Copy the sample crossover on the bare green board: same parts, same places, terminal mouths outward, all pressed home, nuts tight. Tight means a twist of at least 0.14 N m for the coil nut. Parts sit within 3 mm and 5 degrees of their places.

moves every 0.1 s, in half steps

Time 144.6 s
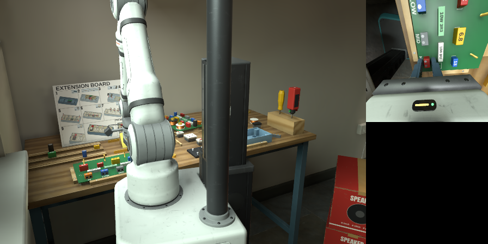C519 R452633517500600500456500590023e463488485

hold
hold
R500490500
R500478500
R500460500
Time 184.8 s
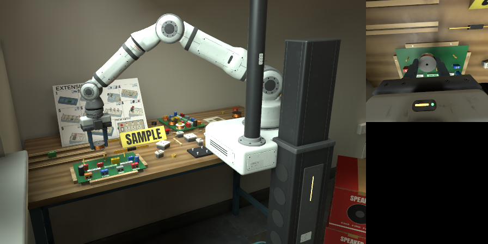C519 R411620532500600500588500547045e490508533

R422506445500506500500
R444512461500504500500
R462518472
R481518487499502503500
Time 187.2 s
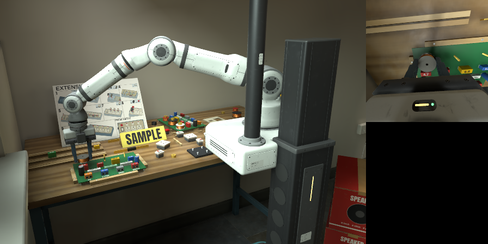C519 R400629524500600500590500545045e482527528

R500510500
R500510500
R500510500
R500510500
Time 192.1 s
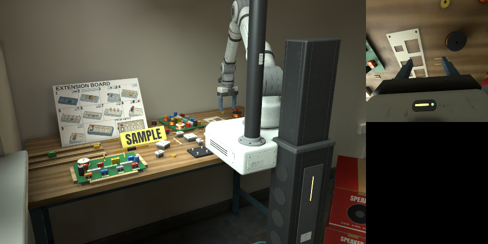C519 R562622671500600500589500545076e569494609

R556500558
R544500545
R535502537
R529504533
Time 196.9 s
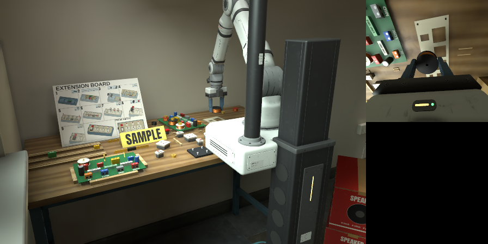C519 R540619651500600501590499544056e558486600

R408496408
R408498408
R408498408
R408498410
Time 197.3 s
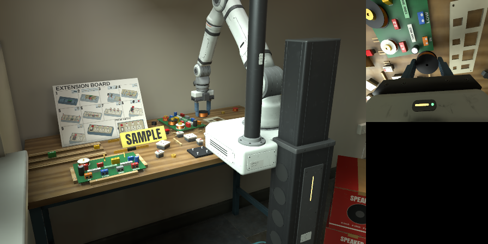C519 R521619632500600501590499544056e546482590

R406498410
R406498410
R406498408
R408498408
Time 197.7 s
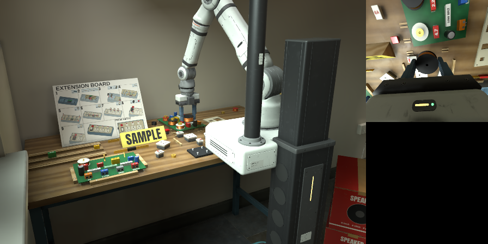C519 R501619613500600500590500544056e535480580

R406498408500500500500
R406498410
R406498410
R406498408
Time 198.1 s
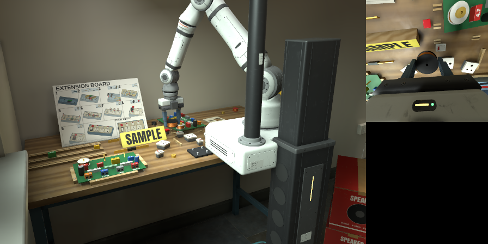C519 R482619594501600501590499544056e524481569

R406498408
R404500409
R404500411
R404498411
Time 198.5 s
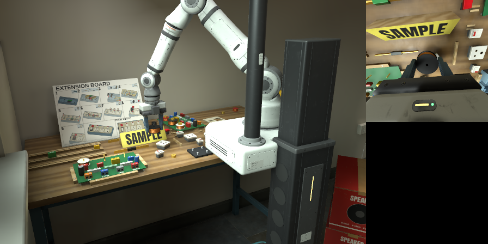C519 R462619575500600500590499544056e514484557

R406498408
R404498409
R404500409
R404498409
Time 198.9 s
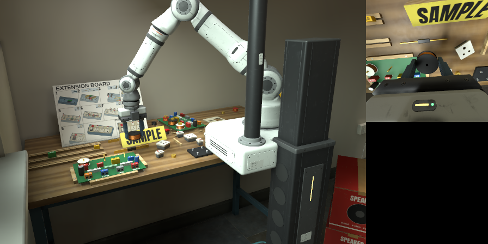C519 R443619556500600500590500544056e504490546

R406498410
R409498411501500502500
R418502419
R428504433
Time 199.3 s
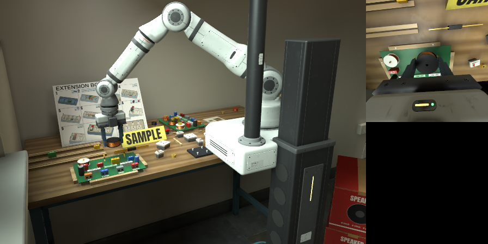C519 R425620538500600501590500544056e496499536

R446512450
R464518465
R482518483
R494512494
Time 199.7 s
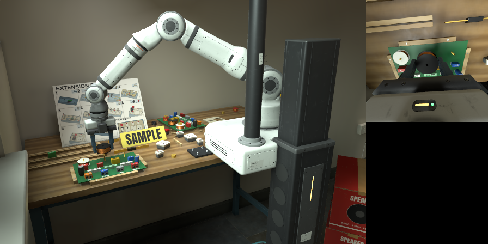C519 R418623532500600500590500544056e491506532

R500508500
R501504502
R501502502
hold
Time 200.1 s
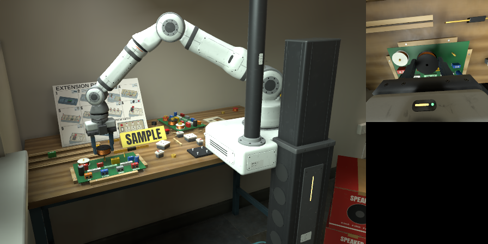C519 R418624532500600500590500544056e490507532

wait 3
R500498500
R500500500
R500504500
R500506500
R500508500
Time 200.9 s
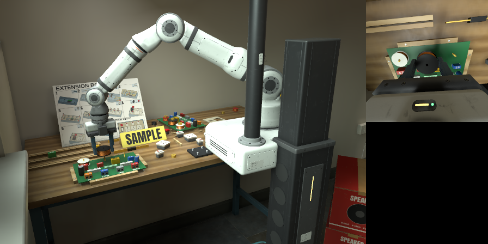C519 R418625532500600500590500544056e490508532

R500510500
R500510500
R500510500
R500510500
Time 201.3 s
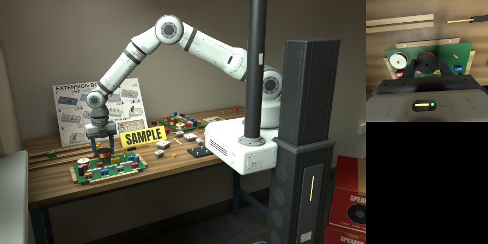C519 R418628532500600500590500544056e489509532

R500510500
R500508500
R500508500
R500510500
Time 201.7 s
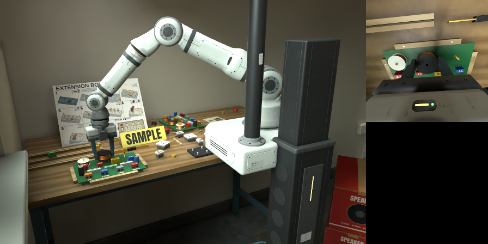C519 R418630532500600500590500544056e488511532

R500510500
R502510499
R502510499
R500510500500500500510
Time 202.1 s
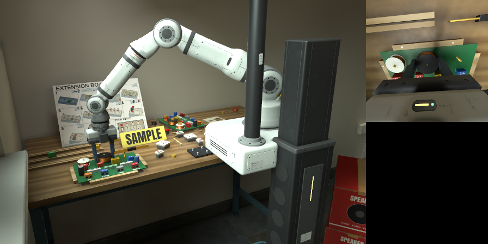C519 R418633532500600500590500544056e487512532

R500506500
hold
hold
hold
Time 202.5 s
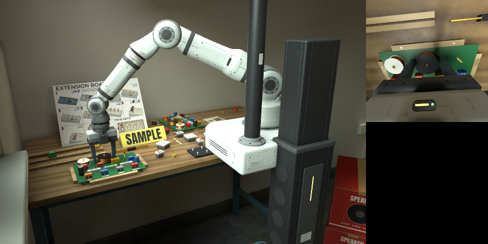C519 R418634532500600500590500544066e487513532

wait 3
R500486500
R501472502
R504456507
R516450516
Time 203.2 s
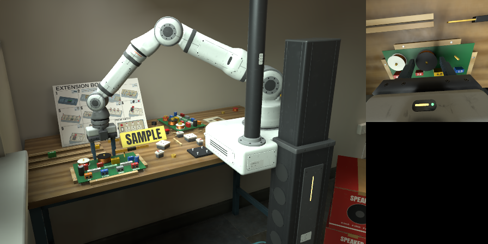C519 R418629533500600500590500544066e489509532

R539458538
R564474562500500500490
R585488582
R597496593
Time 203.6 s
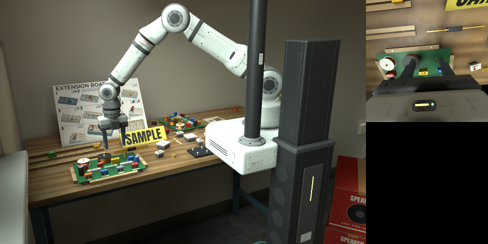C519 R430623544499600500590501544056e496498539

R600500598499500498500
R600500598
R600500598
R600498598
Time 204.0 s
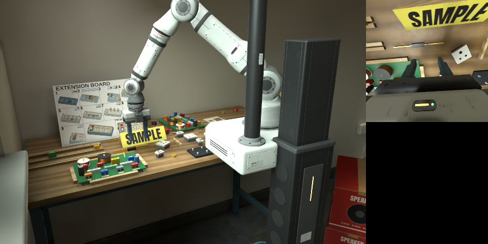C519 R451623565500600500590500544056e505490551

R599498599
R595500600
R595500602
R594500604
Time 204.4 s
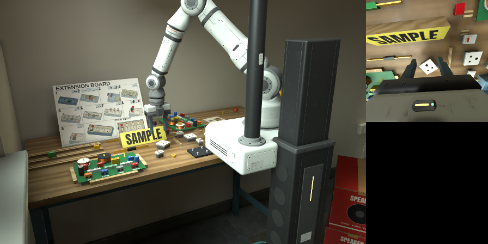C519 R472623586500600500590500544056e515485563

R593500607
R589500608
R587498609
R587500609
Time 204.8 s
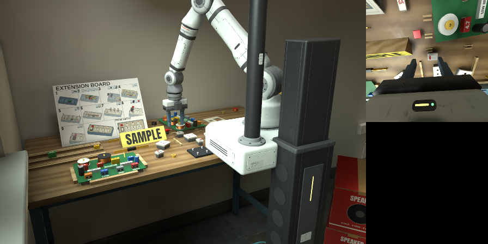C519 R491623608500600500590500544056e526484577

R588500611
R588500611
R586500611500500500500
R586500611
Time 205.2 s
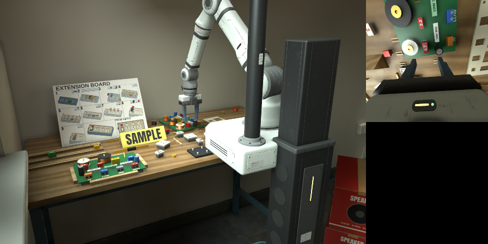C519 R509623630500600500590500544056e538485589

R586500613
R586500613
R586500611
R588500611
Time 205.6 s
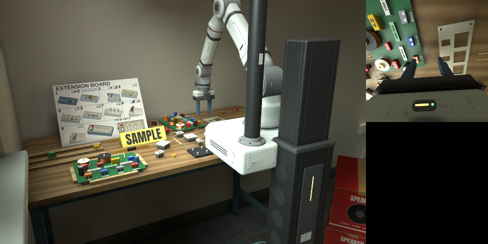C519 R528623653500600500590501544056e549490601

R588500613
R588500613
R586500611
R585500609
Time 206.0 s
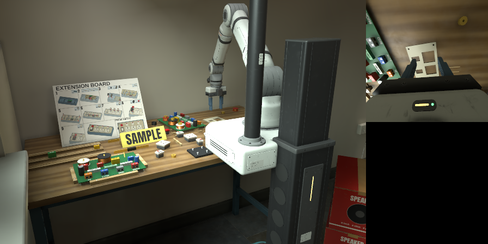C519 R546623676500600500590500544056e560499611

R588500611
R588500611
R585500609
R582502606
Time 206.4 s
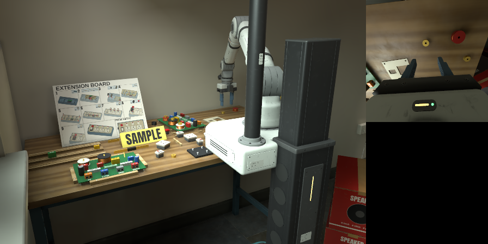C519 R565623699500600500590500544056e570513622

R574508594
R563516579
R543528556
R525538534
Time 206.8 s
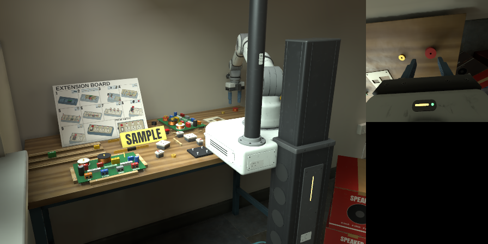C519 R578626715500600500590500544056e578532629

R509534514
R501522504
R500510500
R500506500
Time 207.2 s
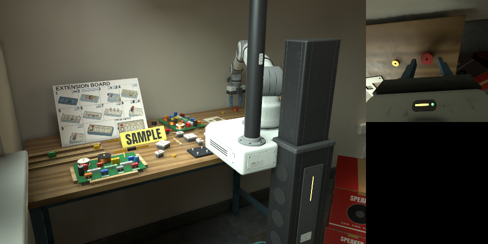C519 R580631717500600500590500544056e578538631

hold
hold
hold
hold
R499512498
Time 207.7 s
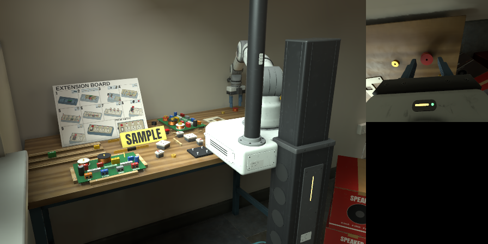C519 R580631717500600500590500544056e578538631

R499524498
R499530498498500501500
R500522500
R499514498
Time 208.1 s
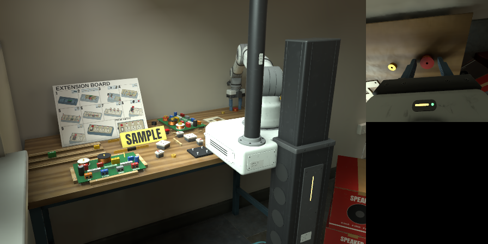C519 R579637717500600499590500544056e578542631

hold
hold
R500498500500500500460
R500498500500500500460
R500498500500500500460
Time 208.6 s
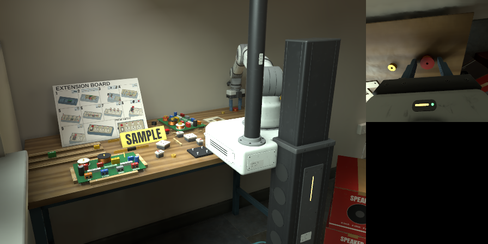C519 R579637717500600500590500544050e578542631

R500500500500500500460
R500500500500500500460
hold
hold
hold
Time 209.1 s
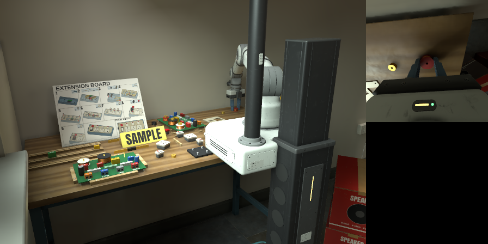C519 R579637717500600500590500544035e578542631

R500486500
R500470500
R500448500
R498436494
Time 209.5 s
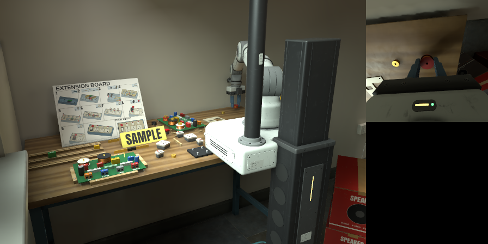C519 R579630717500600500590500544035e578538631

R482440476
R464454453
R441474426
R429488409
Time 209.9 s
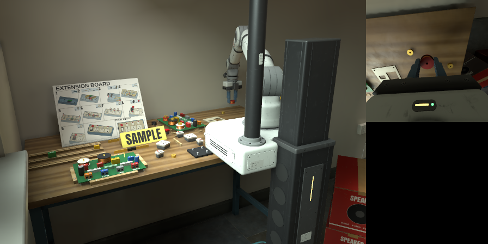C519 R570622706500600500590500544035e574521625

R420496400
R419496398
R419498396
R419500396
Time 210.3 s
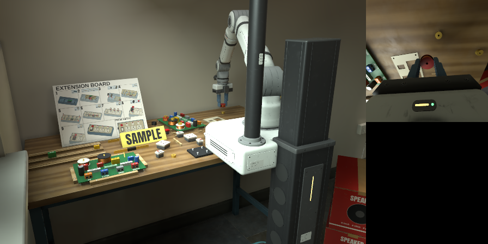C519 R553622685500600500590500544035e565504616

R417500398
R419498398
R419498398
R419498398
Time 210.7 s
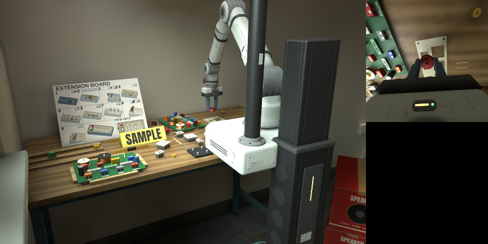C519 R536622663500600500590500544035e555494606

R417500398
R419500398500500500500
R419498398
R419498398
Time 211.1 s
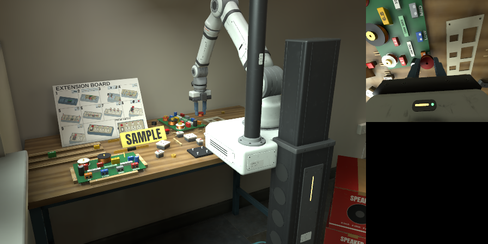C519 R519622642500600500590500544035e545487596

R419498398
R417498398
R417500398
R418500400
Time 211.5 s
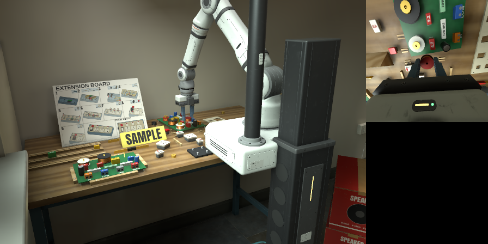C519 R501622621500600500590500544035e534484585

R418500400
R419498398
R417498398
R417500398
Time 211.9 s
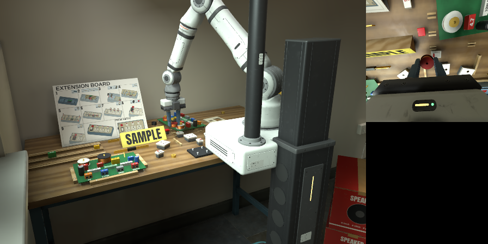C519 R484622600500600500590500544035e524483573

R417500398
R417500398
R416500401500500500500
R416500401
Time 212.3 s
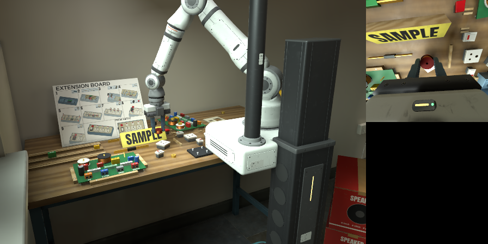C519 R467622579500600500590499544035e514485560

R415498399
R415500399
R418500400
R418500402
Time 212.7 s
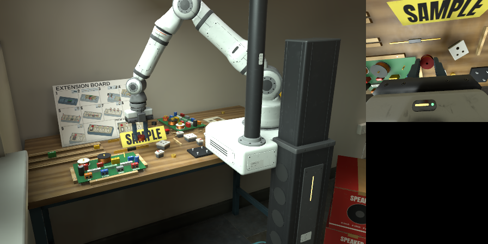C519 R450622558500600500590499544035e506489548

R426502412
R436506424
R453512444
R468518460
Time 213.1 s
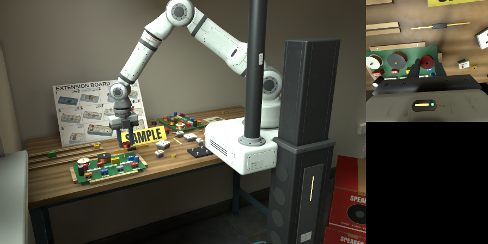C519 R438624543500600500590500544035e499494539

R483518480
R494516494
R500510500
R503506501
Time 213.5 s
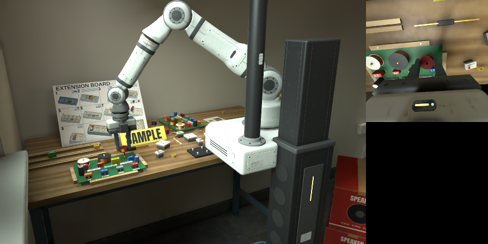C519 R436627541500600500590500544035e497497537

hold
R500502500
hold
hold
hold
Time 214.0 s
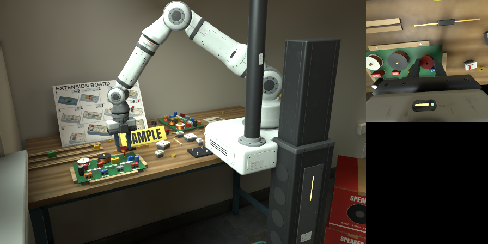C519 R436627541500600500590500544035e497498537

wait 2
R499502503
R499506503
R500510500
R500510500
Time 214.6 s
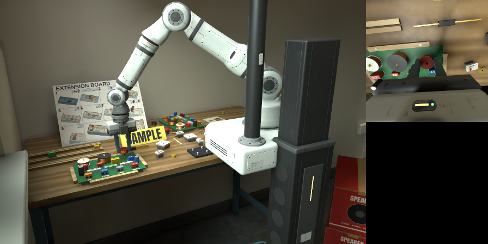C519 R436629542500600500590500544034e496499538

R500512500
R500512500
R500512500
R500510500
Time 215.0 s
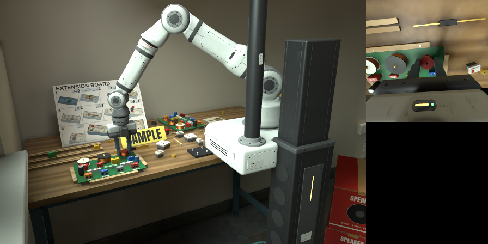C519 R436631542500600500590500544034e495500538

R500510500
R500510500
R500512500
R500510500500500500512
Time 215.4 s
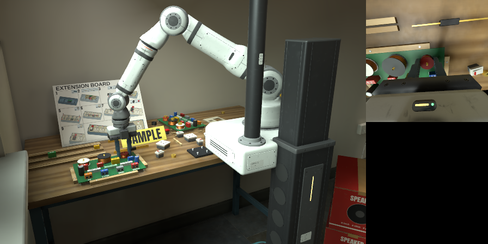C519 R436634542500600500590500544035e494502538

R500506500
hold
hold
hold
hold
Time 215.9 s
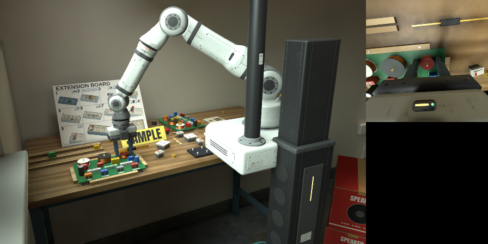C519 R436634542500600500590500544046e493502538

R500488500
R502474499
R504458501500494500500
R513452502500488500500
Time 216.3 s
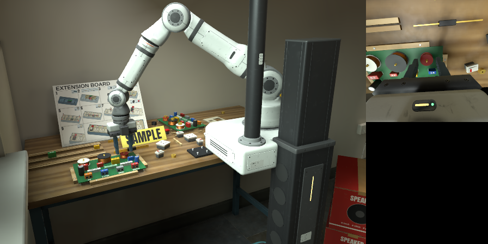C519 R437628542500600500588500547046e496499538

R541458504500480500500
R569470507500470500489
R593484510500464500500
R602494512500460500500
